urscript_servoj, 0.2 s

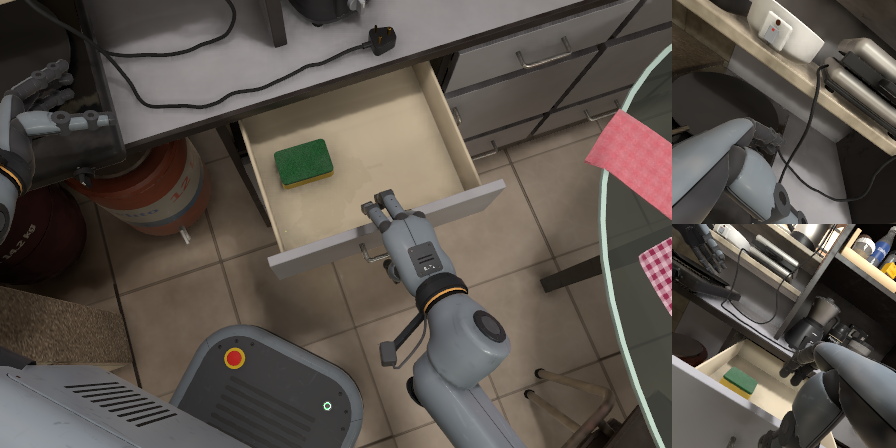R joints 3 68 -51 130 -1 -15 52, 427 -80 174, 24 37 -90, 66 62 43, 72, tips 17 2 123, 28 91 124, 6 91 124, -13 40 67. L joints -46 12 29 143 -145 42 -95, 400 358 279, 83 -38 -40, -31 -92 24, 96, tips 17 13 122, 29 -106 124, 6 -107 125, -18 -107 121. Torso joints 565. Camera 239 -101 947, 22 11 -97, 44 -90 -1
servoj([0.0572, 1.1891, -0.8922, 2.2771, -0.0163, -0.2662, 0.9088]) # right
rq_move(63) # right
set_thumb([0.017, 0.002, 0.123]) # right
set_index([0.028, 0.091, 0.124]) # right
set_middle([0.006, 0.091, 0.124]) # right
set_ring([-0.013, 0.040, 0.067]) # right
servoj([-0.7991, 0.2077, 0.4984, 2.4996, -2.5238, 0.7416, -1.6661]) # left
rq_move(0) # left
set_thumb([0.017, 0.013, 0.122]) # left
set_index([0.029, -0.106, 0.124]) # left
set_middle([0.006, -0.107, 0.125]) # left
set_ring([-0.018, -0.107, 0.121]) # left
set_torso([0.565])

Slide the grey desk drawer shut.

servoj([-0.2812, 1.0627, -0.6602, 2.1845, -0.1994, -0.0060, 0.8289]) # right
set_thumb([0.017, 0.001, 0.123]) # right
set_index([0.027, 0.091, 0.124]) # right
servoj([-0.7975, 0.2064, 0.4981, 2.4997, -2.5268, 0.7432, -1.6651]) # left
